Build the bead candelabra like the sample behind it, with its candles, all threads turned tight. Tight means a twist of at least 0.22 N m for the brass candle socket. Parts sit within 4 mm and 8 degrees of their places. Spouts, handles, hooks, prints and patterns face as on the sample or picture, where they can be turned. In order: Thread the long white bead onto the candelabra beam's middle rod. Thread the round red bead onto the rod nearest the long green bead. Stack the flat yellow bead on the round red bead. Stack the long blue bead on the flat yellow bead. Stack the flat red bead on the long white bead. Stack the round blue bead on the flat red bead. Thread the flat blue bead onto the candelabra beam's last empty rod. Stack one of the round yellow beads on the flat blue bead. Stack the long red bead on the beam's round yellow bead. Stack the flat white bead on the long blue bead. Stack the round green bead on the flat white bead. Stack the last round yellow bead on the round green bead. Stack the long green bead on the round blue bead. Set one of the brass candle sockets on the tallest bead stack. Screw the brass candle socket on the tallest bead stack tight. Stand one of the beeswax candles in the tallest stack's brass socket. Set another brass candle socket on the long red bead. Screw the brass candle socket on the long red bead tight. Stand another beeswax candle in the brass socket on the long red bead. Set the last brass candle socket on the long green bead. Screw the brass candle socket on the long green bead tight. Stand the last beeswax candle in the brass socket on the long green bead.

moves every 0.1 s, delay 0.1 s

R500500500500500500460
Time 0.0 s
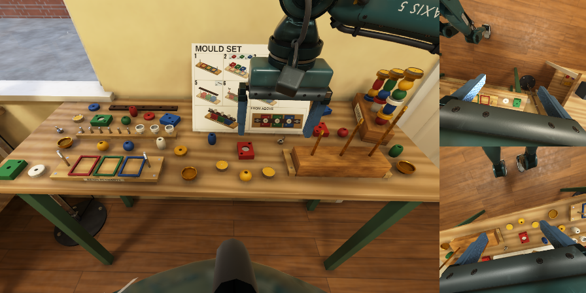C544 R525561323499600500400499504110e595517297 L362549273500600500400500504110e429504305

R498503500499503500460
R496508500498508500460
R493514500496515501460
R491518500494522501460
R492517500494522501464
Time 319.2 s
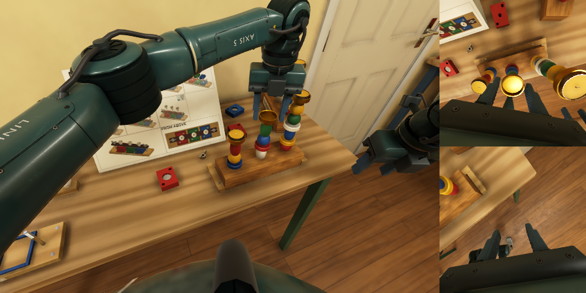C544 R585591325501597526600500496053e633535254 L530577354500600500599500487048e469530310

hold
L500500500500501500500
L500500500500508500495
L500500500500517500500
L500500500500523500500
L500500500500525500500
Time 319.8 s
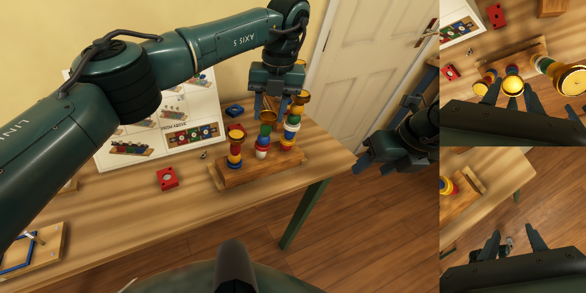C544 R585591325501597526600500496053e633535254 L530577354500600500597500476046e469530310

L500500500500525500500
L500500500501524500500
L500500500501524500500
L500500500501524500500
L500500500501524500500
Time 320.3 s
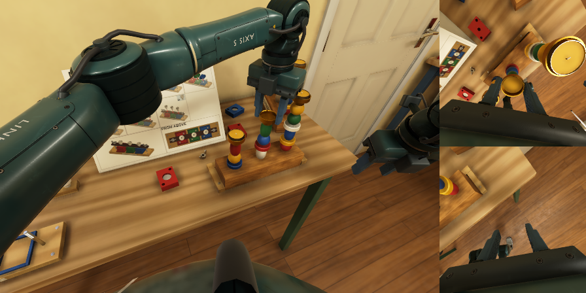C544 R585591325501597526600500496053e633535253 L530577354500600500578500437046e469530310

L500500500501524500500
L500500500501524500500
L500500500501524501500
L500500500501520501500
L500500500500492500500
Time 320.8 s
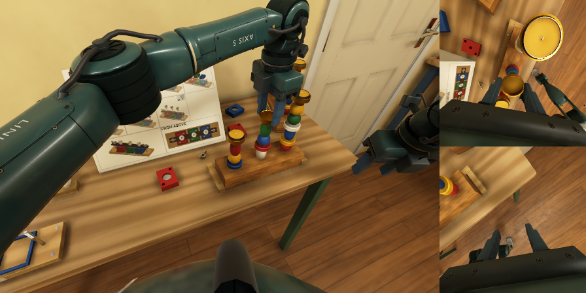C544 R585591325501597526600500496053e633535254 L530577354501600500545500411046e469530310

hold
hold
hold
hold
L501500500500506499500
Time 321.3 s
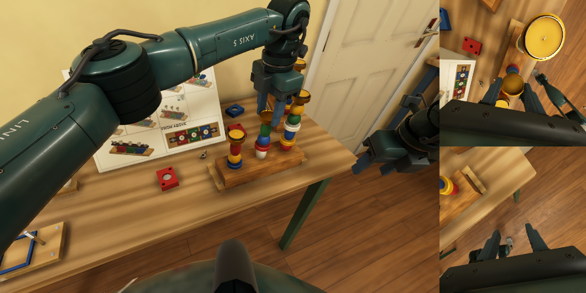C544 R586591325501597526600500496053e633535254 L529577354500600500550500414046e469530310

L501500500500513499500
L501500500500517499500
L501500500500517499500
L501500500500511499500
hold
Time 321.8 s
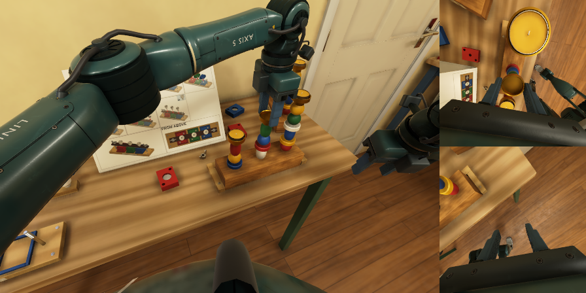C544 R586591325501597526600500496053e633535254 L529577354501600500531500405046e469530310

L500500500500502500500
hold
L500500500500502500516
hold
hold
L500500500
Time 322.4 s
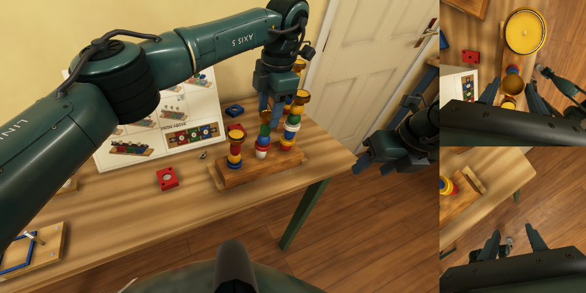C544 R585591325501597526600500496053e633535254 L529577354501600500529500404058e469530310

L500498500
L499491500
L496481499500499500492
L487470498500496498500
L475463496501494496500
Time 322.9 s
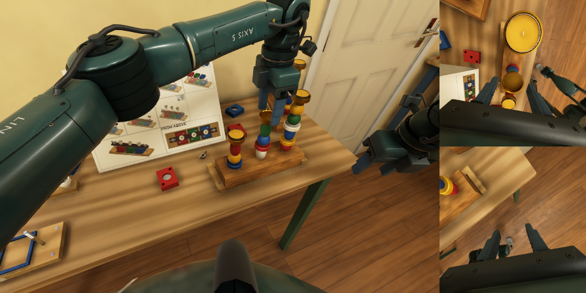C544 R585591325500597526600500496053e633535254 L529573354501600500529500404057e468528310

L458468495502490494500
L446479492502487493500
L439491492503485492500
L439500491503485492500
L438506491503484493500
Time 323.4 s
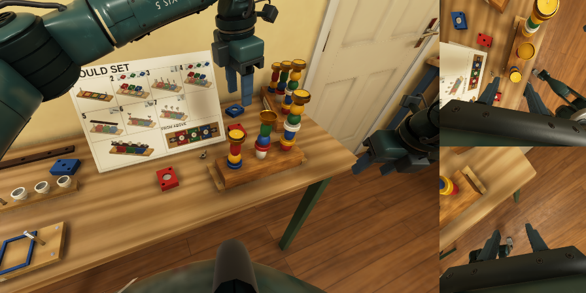C544 R586591325500597526600500497053e633536253 L507560351511599506546500411054e437524313

L438509491504484493500
L438511492504485494500
L438512492504485495500
L438513492503485496500
L438513492503485497500
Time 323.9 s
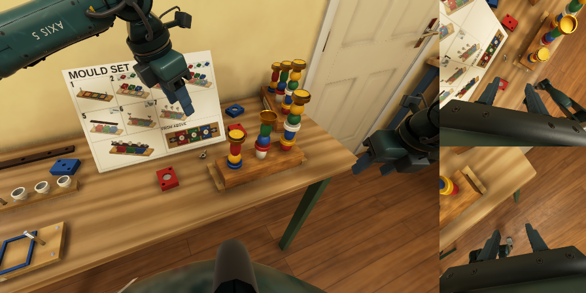C544 R586591325500597526600501497053e633536253 L475565346520596518568499427054e401532301

L437513491503485497500
L437513491503485498500
L437514491502485498500
L437514492502485499500
L437515492502485500500
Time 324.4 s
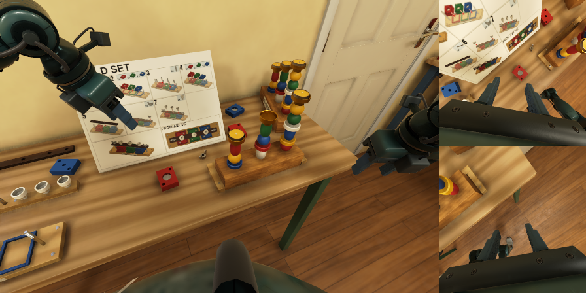C544 R586591325500597526600501496053e633536254 L443571341519594528585499448054e378537277

L437515491501485500500
L437515491501485500500
L437515491501485500500
L437516491501485500500
L437516491501484500500
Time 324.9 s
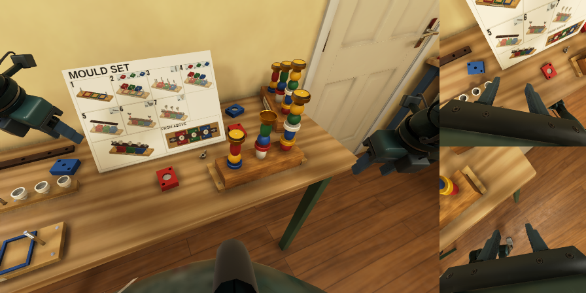C544 R586591325500597526600500496053e633536254 L410579336511593535596499473054e368538252

L437515491501484500500
L437515490501485500500
L437516490502485500500e499498475
L436516491503484500500e499501479
L436515491503484501500
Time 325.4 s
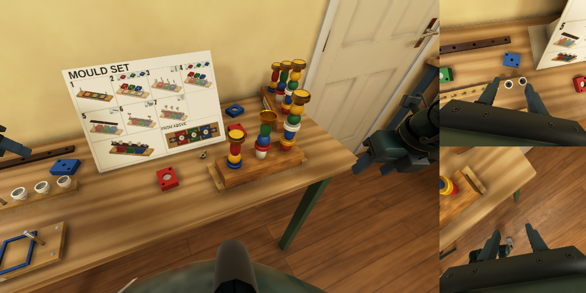C544 R585591325500597526600500496053e633535254 L378587330501592539600499500054e367535235

L437515490503484501500
L437516490503484501500
L437515491503484501500
L436515490504484502500
L437516490504483502500
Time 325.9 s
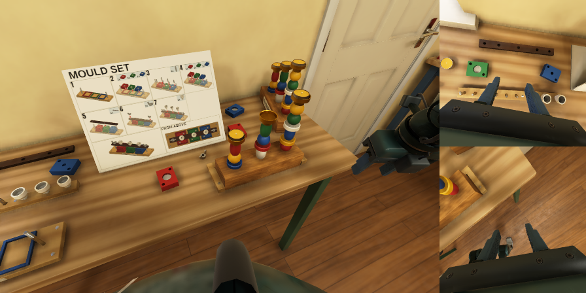C544 R585591325500597526600500496053e633536254 L345596325488590542596499529054e367535229

L437517490504483502500
L438518491504484502500
L439521491504484503500
L441525491504484503500
L450530492503487503500
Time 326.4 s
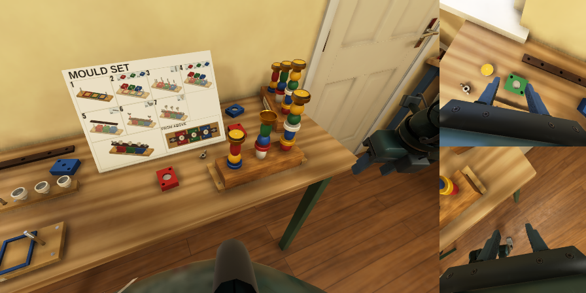C544 R585591325500597526600500496053e633536254 L312605319473586543584499555054e367537235

L461532494503490502500
L476527497502493502500
L489519499
L498510500
hold
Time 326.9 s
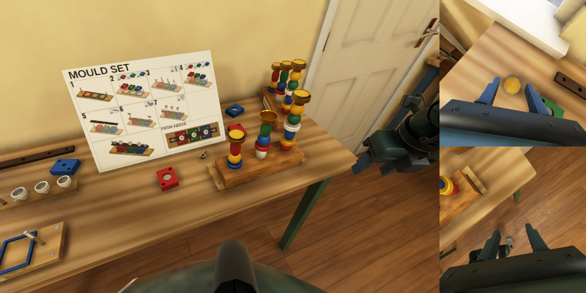C544 R586591325501597526600500496053e633535253 L295618316463583541574500568054e368543249

L500501501
hold
hold
hold
L501501501
L501503503
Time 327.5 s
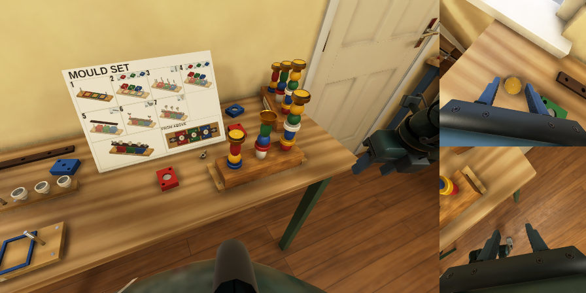C544 R585591325501597526600500496053e633536254 L294619316463583541574500568054e368543250

L500507503
L500509502
L500508501
L500505501
hold
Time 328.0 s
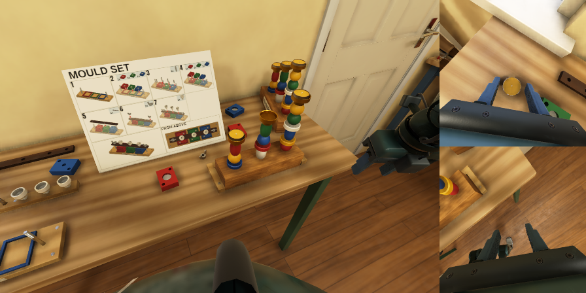C544 R585591325501597526600500496053e633536254 L295622317463583541574500567054e368545252

L500501500
hold
L500500500500500500482
hold
hold
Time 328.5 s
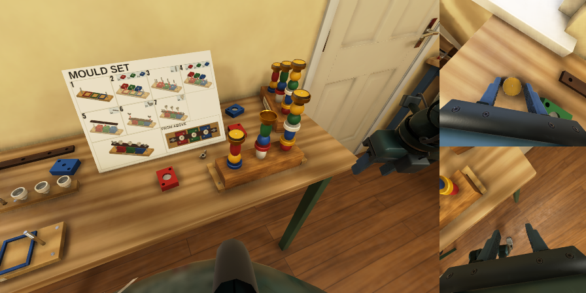C544 R585591325501597526600500496053e633536254 L294623317463583541574500568045e369546253

L500500500
hold
hold
L501491500
L503480501
L512466502500502500500
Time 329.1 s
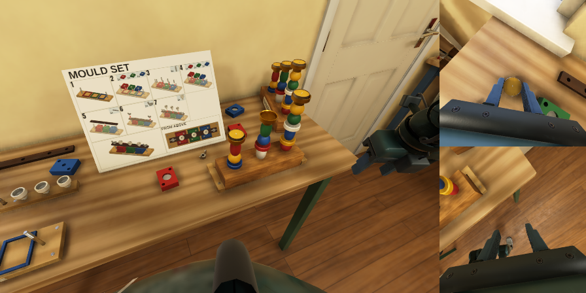C544 R586591325501597526600500496053e633535253 L295621317463583541574500567037e368545252

L523458503500504499500
L535457504500507500500
L544463506500508500500e498491462
L551472508500509500500e500494468
L554479509500510500500e501497475
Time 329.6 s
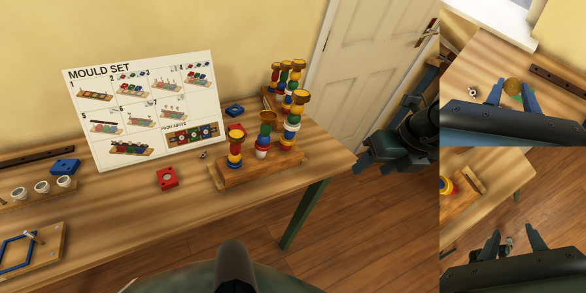C544 R585591325501597526600500496053e633535254 L311601320467583544580500560037e367536235

L556485509500511500500
L558489508500511499500
L559491508500511499500
L559491508500511500500
L559492508500511500500
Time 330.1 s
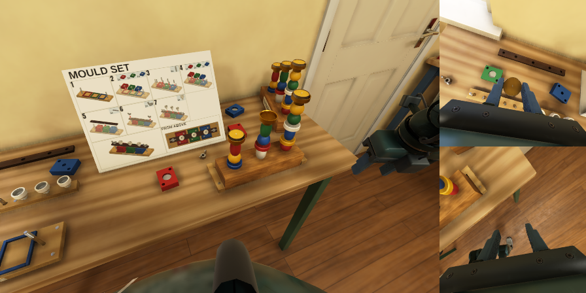C544 R585592325501597526600500496053e633536254 L340594324476583550590500544037e368535225

L558491508500510499500e500501500
L558491508499510499500e499504504
L559491509500510499500
L559492508500510500500
L558492507500510500500
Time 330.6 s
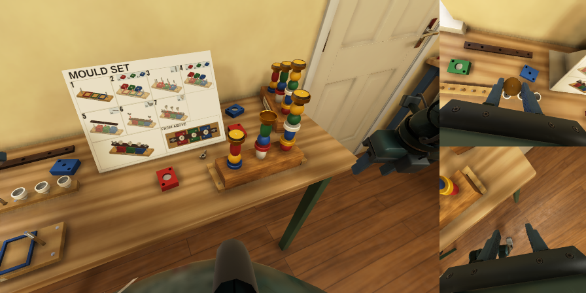C544 R585592325501597526600500496053e633536254 L370589329485583554596499528037e368535225

L558491507500510499500
L558490508500510499500
L558491507500510500500
L558491507500510500500
L558490507500509500500
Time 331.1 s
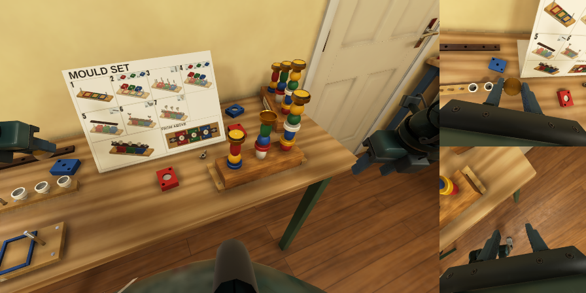C544 R585592325501597526600500496053e633536254 L400584333495583555599500510037e367536235

L558490507500509499500
L559490507500509499500
L558490507500510500500
L558490507500510500500e514501550
L558490507500510499500e519497550
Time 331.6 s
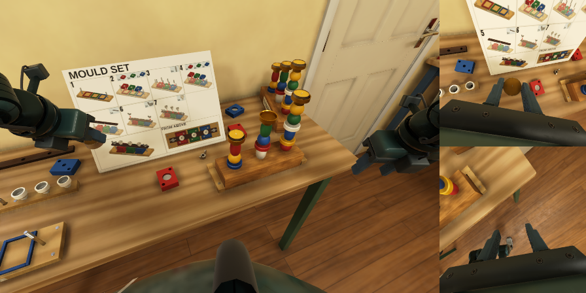C544 R585592325501597526600500496053e633536254 L430579337504583556600500493037e369539257

L558490506500510499500
L558491506500510500500
L558490507500510500500
L558489507500510500500
L558489506500510499500e536494540
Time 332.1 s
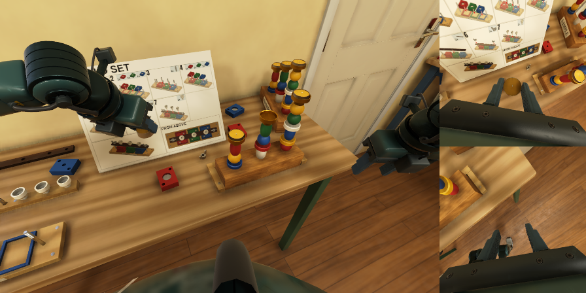C544 R585591325501597526600500496053e633535254 L461574341514583554597499476037e381538282

L558489505500511499500e539492537
L558489505500511500500
L558489506500511500500
L558489506501511499500
L557490506501511499500
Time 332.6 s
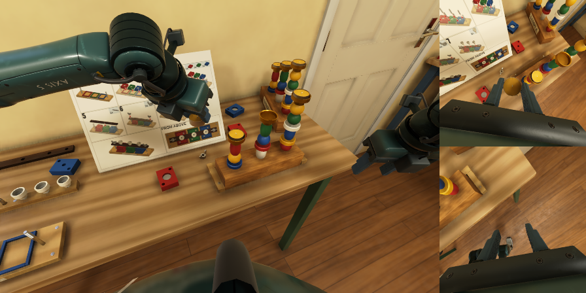C544 R585591325501597526600500496053e633535254 L491568344524583550591499458037e402535302

L557492507500511500500
L557493508500510500500
L554497510500509499500e546496513
L547500511501508499500e540498509
L532504510501506499500e528499505
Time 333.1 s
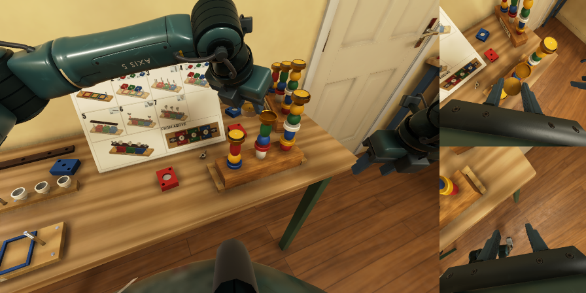C544 R585592325501597526600500496053e633536254 L520565349533583545582499442037e426533312

L518506508e515502502
L507504505
hold
hold
hold
hold
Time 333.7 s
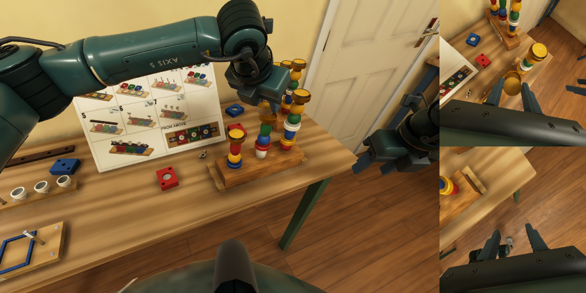C544 R585591325501597526600500496053e633535254 L527566352535583544579499439037e435533314

L502500503
L505501506
L508503508
L509505509
L506507507
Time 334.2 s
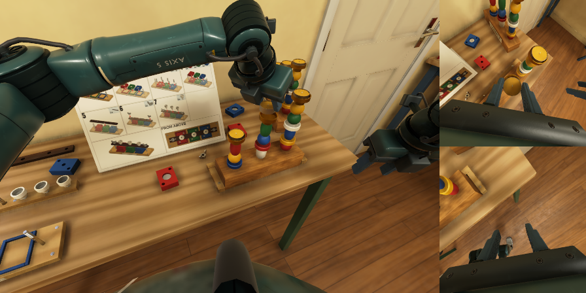C544 R585591325501597526600500496053e633535254 L529567354535583544579499439037e437533314

L503509503
L501510500
L500509500
L500508500
L500506500
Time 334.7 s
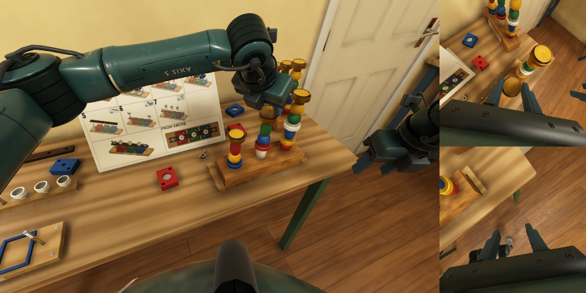C544 R585591325501597526600500496053e633535254 L530572355535583544579499439037e438535314

hold
hold
hold
L500500500500500500516
hold
hold
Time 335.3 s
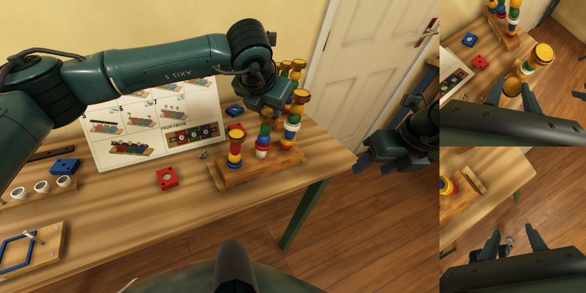C544 R585591325501597526600500496053e633535254 L530573355535583544579499439042e438536314

hold
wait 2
L498497498
L496490495
L493479490
L490468484
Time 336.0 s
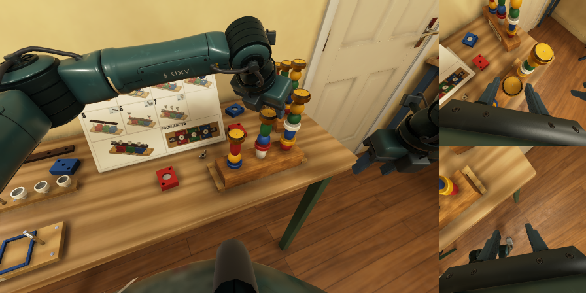C544 R585591325501597526600500496053e633535253 L530571354535583544579499439053e437535314

L490465480
L493470479
L499482481
L506495483
L510503486
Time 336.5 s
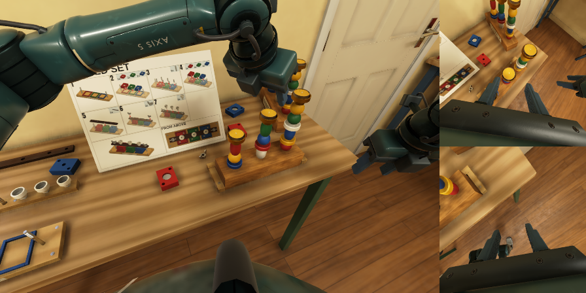C544 R586591325501597526600500496053e633535254 L526557345535582545580499439053e434528313

L509504490
L506502494
L502501497
hold
hold
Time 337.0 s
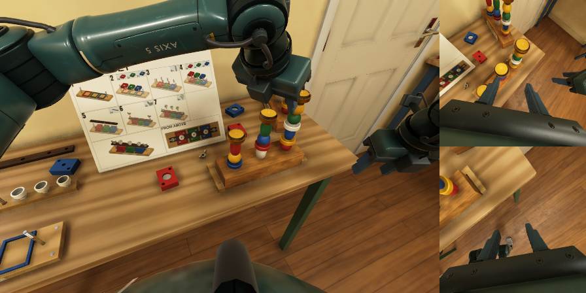C544 R585591325501597526600500496053e633535254 L530558340535583544580499439053e437528313

hold
hold
hold
hold
hold
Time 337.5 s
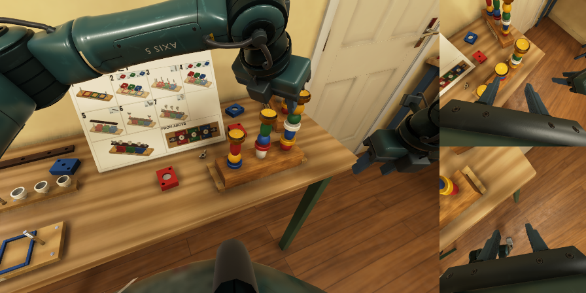C544 R585591325501597526600500496053e633535254 L529558340535583544580499439053e437528313

hold
hold
hold
hold
hold
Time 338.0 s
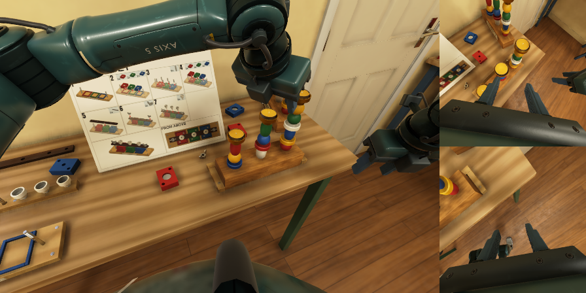C544 R585591325501597526600500496053e633535254 L529558340535583544580499439053e437528313

done
